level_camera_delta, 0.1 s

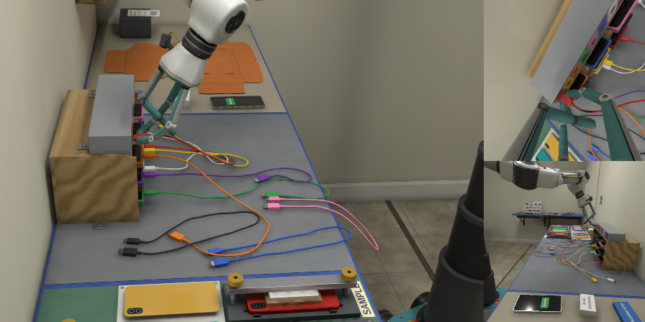R -170 562 1049, -51 86 -5, 85 52 11, 39, tips 0 53 155, 13 3 197, -12 4 197. Base. Camera 1596, 3 50 86, 100 -5 0

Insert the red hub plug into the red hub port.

R501503501500500501499t500500500i477491491m523490491 B500500500
